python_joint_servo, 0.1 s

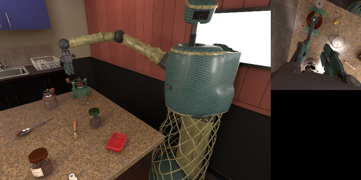R joints 127 49 44 70 118 83 167, 853 -546 262, 0 1 -100, -39 92 0, 44. Torso joints 807. Base. Camera 785 787 637, -35 -84 -41, -92 38 0
arm.servo_j([2.209, 0.853, 0.766, 1.228, 2.055, 1.446, 2.917])
arm.gripper.move(0.044)
torso.move(0.807)
base.move(0.000, 0.000, 0.000)

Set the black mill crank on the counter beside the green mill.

arm.servo_j([2.209, 0.848, 0.766, 1.228, 2.055, 1.447, 2.921])
base.move(0.000, 0.000, -0.061)
